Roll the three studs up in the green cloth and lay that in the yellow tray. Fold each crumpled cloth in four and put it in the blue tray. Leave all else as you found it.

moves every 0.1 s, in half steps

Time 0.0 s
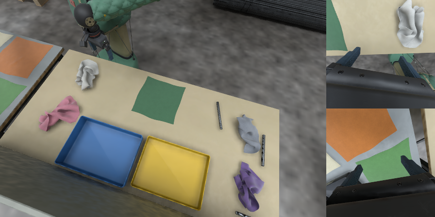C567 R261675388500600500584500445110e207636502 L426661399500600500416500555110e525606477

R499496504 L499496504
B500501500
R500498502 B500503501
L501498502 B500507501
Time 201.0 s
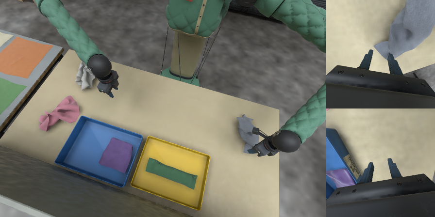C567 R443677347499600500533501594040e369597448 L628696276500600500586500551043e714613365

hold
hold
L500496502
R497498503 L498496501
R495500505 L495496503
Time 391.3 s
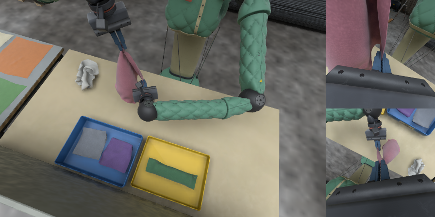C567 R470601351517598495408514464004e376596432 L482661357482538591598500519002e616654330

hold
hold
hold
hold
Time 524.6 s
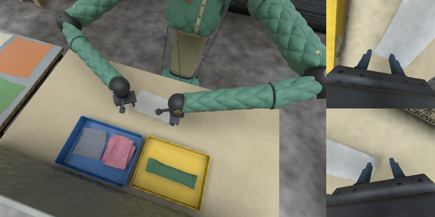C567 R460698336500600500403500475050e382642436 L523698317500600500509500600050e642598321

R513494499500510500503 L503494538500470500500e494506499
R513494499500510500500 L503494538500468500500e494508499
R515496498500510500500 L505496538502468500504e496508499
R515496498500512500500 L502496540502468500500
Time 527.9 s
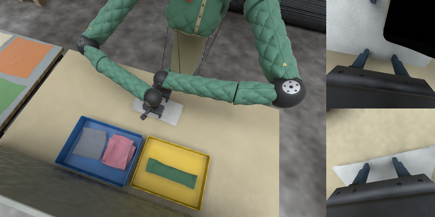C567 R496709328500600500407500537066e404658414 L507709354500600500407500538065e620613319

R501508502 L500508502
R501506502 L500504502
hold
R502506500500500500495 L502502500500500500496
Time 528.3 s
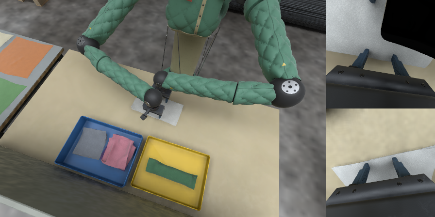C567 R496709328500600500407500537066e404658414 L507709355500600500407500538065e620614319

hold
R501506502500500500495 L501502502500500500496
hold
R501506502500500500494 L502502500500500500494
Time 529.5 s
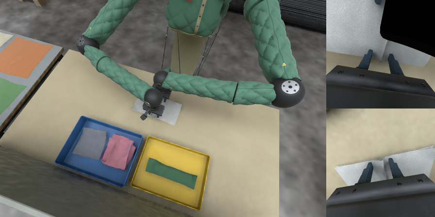C567 R496709328500600499407500537041e404658414 L507709355500600499407500538041e620614319

hold
R501506504500500500494 L501502502502500500494
hold
hold
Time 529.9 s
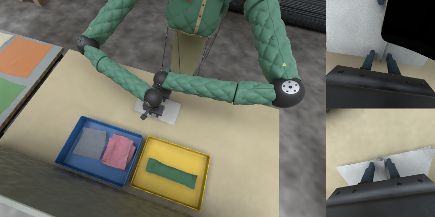C567 R496709328500600499407500537035e404658414 L507709355500600500407500538035e620614319

R501506502502500500495 L502502500500500500495
hold
R501506502500500500494 L501502502500500500495
hold
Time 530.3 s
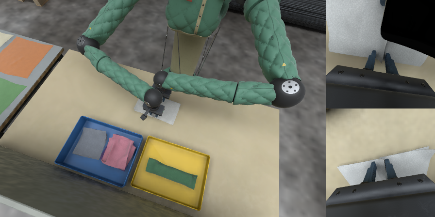C567 R496709328500600499407500537026e404658414 L507709355500600500407500538026e620614319

R501506502500500500495 L501502502500500500495
hold
R501506504500500500493 L501502502500500500494
hold
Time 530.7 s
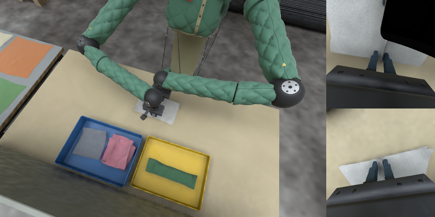C567 R496709328500600499407500537017e404658414 L507709355500600500407500538018e620614319

R501506502500500500495 L504502501500500500495
hold
hold
R501506502502500500495 L501502502500500500496
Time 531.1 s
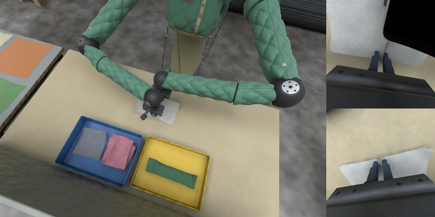C567 R496709328500600499407500537010e404658414 L507709354499600500407500538009e621614319

hold
R501506502500500500497 L501502502500500498497
hold
hold
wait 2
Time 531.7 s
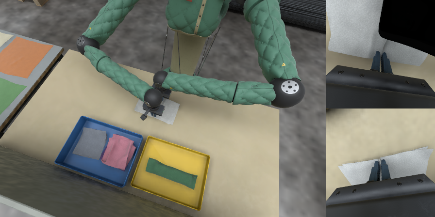C567 R496709328500600499407500537007e404658414 L507709355500600500407500538006e620614319

L504502501500500500490
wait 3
R501504504
hold
hold
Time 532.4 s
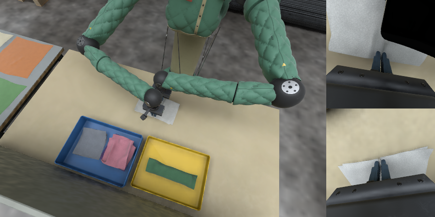C567 R496709328500600499407500537006e404658414 L507709355500600500407500538005e620614319

hold
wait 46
R501488502 L501484502
R501470502 L501466502
R501450502 L501450502e503470497
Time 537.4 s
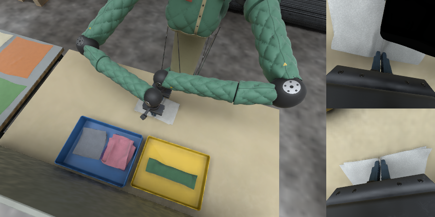C567 R496707328500600500407500537005e404657414 L507706354500600500407500538005e621613319

R501442502 L501442502
R501440502 L501440502
R501442502 L502444500
R500442502500502500500 L502444500500502500500
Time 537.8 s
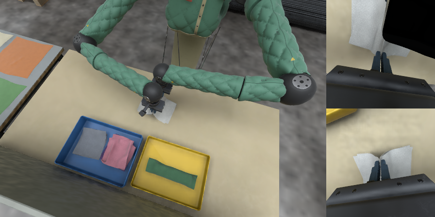C567 R496694328500600499407500537005e402652412 L507694355500600500407500538005e622605318

R498446501500504500500 L500446500
R496446501500506500500 L500446500500504500500e504474499
R494446500500506500500 L498446500500506500500e502470499
R492450500502506500500 L498450500500508500500e500474498
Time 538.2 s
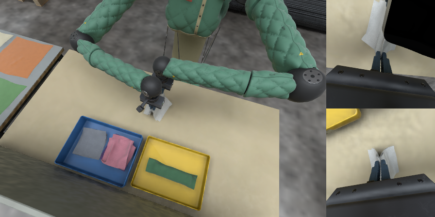C567 R495683328500600499409501541005e401647410 L506683354499600500409500541005e623598318

R490454499502508500500e502488492 L497454497500508498500e498480500
R486456499500510500500e489466493 L493456494500510500500e495480503
R478462497498512501500e479448495 L488462491498514500500
R465458491496518501500e477452502 L482460483496518501500
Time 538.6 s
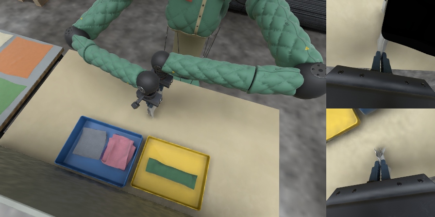C567 R491674328500600499412500547005e398639410 L505674352500600499412500548005e622592318

R457462489496522501500 L475462475496520501500
R452466488496524501500 L472466472496524501500
R450466485493524502500 L468468471493524502500
R451468483493524502500 L469468469491524502500
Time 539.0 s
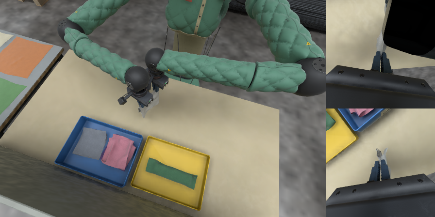C567 R482668325499600496420501560005e393634413 L499668347499600497420501560005e619588318

R456472487494522500500 L473472475494522500500
R466476489494518500500 L479478478496518501500
R475482492496514501500 L484482483496514501500
R489490495 L494488492496508501500
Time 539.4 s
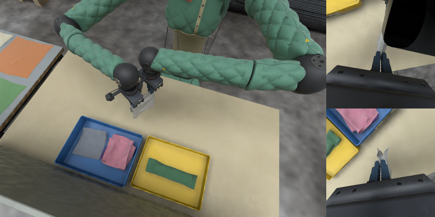C567 R472662322497600492431504572005e390632417 L493662341497600492431504572005e615585318

hold
hold
hold
R501498502
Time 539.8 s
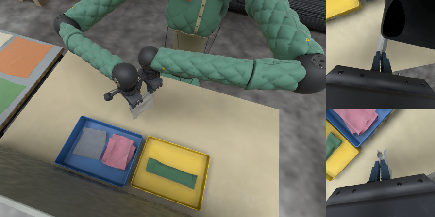C567 R472662321497600492431504573005e390632417 L492662341497600491432504573005e615585318

hold
hold
L502498500
R504496501500502500500
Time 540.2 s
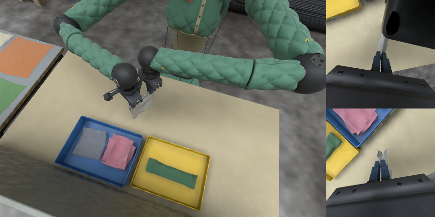C567 R471662322497600492431504572005e390632417 L492662341497600491432504573005e615585318

hold
hold
hold
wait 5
R483492496496508501500 L488490491496508499500
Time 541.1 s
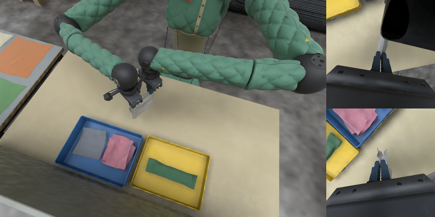C567 R471662321497600491432504574005e390632417 L492662340497600491432504573005e615585318

R464484489491516502500 L473484477492516500500e475492500
R448480485487522501500 L461480467489522501500e465490501
R440478483487524501500 L456478462487526501500e463494501
R437478482488526499500 L453480459487528501500e458494502
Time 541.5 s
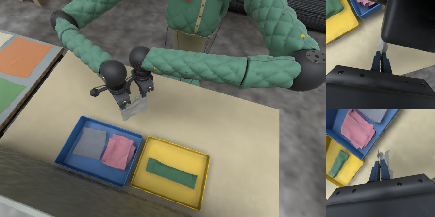C567 R459658318494598484446511583005e386630422 L482658333495599484446511584005e609582319

R437480480490528498500 L451480457490528499500
R439484480492526498500 L453484459492526498500
R441484481495524497500 L452486461495524497500
R444488486497524497500 L452488463497524497500
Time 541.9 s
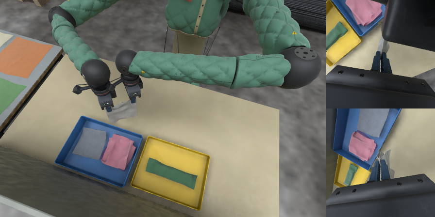C567 R445655313493598480463516591005e382629427 L471655324494598481463515592005e600580319

R443490488499524496500 L452488463497524497500
R445490488499524496500 L453490467497524497500e443508506
R447490489497524497500 L453492467497524495500e447508507
R447492489497522497500 L451492467497522495500e444510509
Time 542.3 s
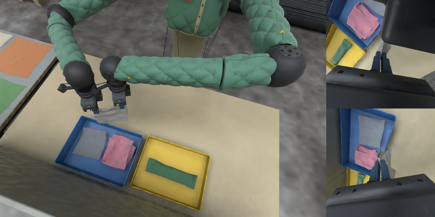C567 R432654311493598480481518596005e380628431 L460654316494598481481518597005e590580321

R448494487499522496500 L451494467499522498500e444516509
R446496486501522496500 L451496465499522496500
R448500487501522496500 L449500464501522496500
R448504487503522495500 L447504464503522495500
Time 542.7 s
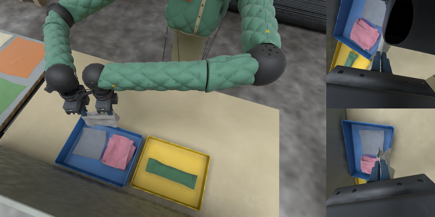C567 R422654308493598482495518598005e379628432 L450654309494598482495518598005e579582323

R450508485508522494500 L449508466505522495500
R453510488510522494500 L452512469508522494500
R458514494510520494500 L459516475510520494500
R465526499512516495500 L465528483512516495500e430546524
